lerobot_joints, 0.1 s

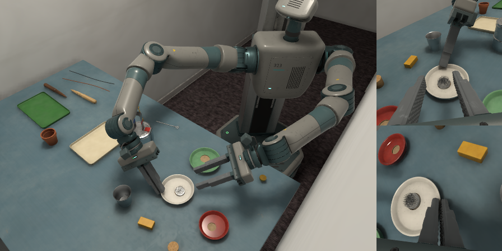R joints -48 119 30 65 152 -62 160, 687 -572 24, 39 45 -80, 8 -89 -46, 4. L joints 102 -21 -107 38 -20 36 -55, 688 -438 95, 8 -89 -45, -100 -9 1, 50. Torso joints 417. Camera 1180 -471 836, -70 0 -71, 1 100 -1
{"right_j1.pos": -47.8, "right_j2.pos": 119.4, "right_j3.pos": 29.6, "right_j4.pos": 64.7, "right_j5.pos": 151.9, "right_j6.pos": -62.5, "right_j7.pos": 160.3, "right_grip.pos": 3, "left_j1.pos": 101.9, "left_j2.pos": -20.6, "left_j3.pos": -106.5, "left_j4.pos": 38.2, "left_j5.pos": -19.8, "left_j6.pos": 35.7, "left_j7.pos": -54.6, "left_grip.pos": 39, "t1.pos": 417.5}

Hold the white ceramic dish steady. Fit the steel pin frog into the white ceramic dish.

{"right_j1.pos": -49.5, "right_j2.pos": 119.3, "right_j3.pos": 30.4, "right_j4.pos": 60.1, "right_j5.pos": 152.8, "right_j6.pos": -65.6, "right_j7.pos": 157.6, "right_grip.pos": 0, "left_j1.pos": 101.9, "left_j2.pos": -20.6, "left_j3.pos": -106.5, "left_j4.pos": 38.3, "left_j5.pos": -19.8, "left_j6.pos": 35.6, "left_j7.pos": -54.7, "left_grip.pos": 39, "t1.pos": 417.5}
